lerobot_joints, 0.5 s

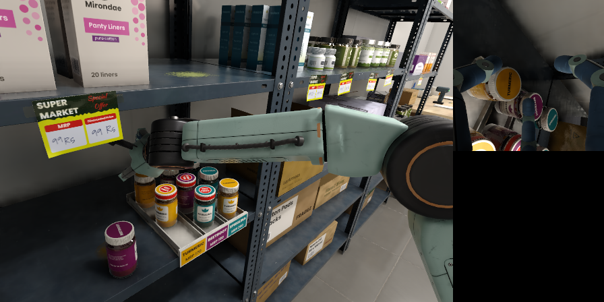R joints -32 13 81 -68 38 136, 680 222 1001, 86 -9 -50, 16 -89 43, 69, tips 0 -43 147, 37 21 146, -37 22 147. Torso joints 19. Base. Camera 104 416 1295, 72 -57 -40, -59 -80 8
{"j1.pos": -31.6, "j2.pos": 12.7, "j3.pos": 80.7, "j4.pos": -68.3, "j5.pos": 38.3, "j6.pos": 136.2, "grip.pos": 49, "thumb_x.pos": 0.0, "thumb_y.pos": -43.0, "thumb_z.pos": 146.6, "index_x.pos": 36.7, "index_y.pos": 21.2, "index_z.pos": 146.3, "middle_x.pos": -37.1, "middle_y.pos": 21.5, "middle_z.pos": 146.9, "t1.pos": 19.4, "forward.pos": 0.0, "left.pos": 0.0, "turn_left.pos": 0.0}

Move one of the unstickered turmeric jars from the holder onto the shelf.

{"j1.pos": -30.8, "j2.pos": 13.7, "j3.pos": 81.0, "j4.pos": -69.6, "j5.pos": 37.2, "j6.pos": 137.7, "grip.pos": 49, "thumb_x.pos": 0.0, "thumb_y.pos": -42.9, "thumb_z.pos": 146.6, "index_x.pos": 36.7, "index_y.pos": 21.3, "index_z.pos": 146.2, "middle_x.pos": -37.0, "middle_y.pos": 21.4, "middle_z.pos": 146.9, "t1.pos": 19.4, "forward.pos": 0.2, "left.pos": 0.0, "turn_left.pos": 0.0}
